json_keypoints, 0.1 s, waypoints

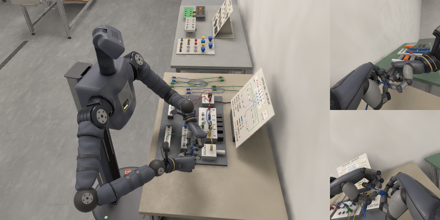R 482 -104 202, 8 90 -44, 100 -7 2, 2, tips 17 34 107, 19 57 108, 7 45 63, -10 43 56, -22 42 51. L 482 -99 217, -4 -59 -80, -83 47 -31, 1, tips 17 -35 106, 18 -59 107, 7 -43 74, -10 -40 66, -21 -39 60. Base. Camera 649 -961 1250, -24 71 -66, 96 29 -4
{"right": {"points": [472.6, -211.4, 254.1, 471.0, -103.1, 201.3, 492.9, -104.7, 201.8], "thumb": [17.2, 33.7, 106.5], "index": [18.5, 56.7, 107.8], "middle": [6.7, 44.5, 63.0], "ring": [-10.2, 42.8, 55.8], "little": [-21.8, 41.7, 50.6]}, "left": {"points": [486.6, -28.2, 313.2, 473.2, -94.4, 213.4, 491.0, -104.4, 220.0], "thumb": [17.5, -34.7, 106.0], "index": [18.3, -59.2, 107.3], "middle": [6.5, -43.2, 74.0], "ring": [-9.8, -40.0, 66.1], "little": [-21.0, -39.2, 59.6]}, "base": [0.0, 0.0, 0.000]}

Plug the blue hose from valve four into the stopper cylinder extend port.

{"right": {"points": [471.7, -211.3, 254.6, 471.6, -103.3, 201.4, 491.5, -104.8, 202.0], "thumb": [18.2, 40.4, 102.6], "index": [20.4, 47.9, 102.4], "middle": [6.7, 44.6, 63.0], "ring": [-10.6, 42.3, 55.6], "little": [-21.4, 41.7, 50.5]}, "left": {"points": [486.0, -30.2, 312.0, 472.6, -96.4, 212.2, 490.4, -106.4, 218.8], "thumb": [17.4, -34.6, 105.9], "index": [18.1, -58.0, 107.0], "middle": [6.5, -43.3, 74.3], "ring": [-9.8, -40.1, 65.5], "little": [-20.7, -39.3, 59.6]}}
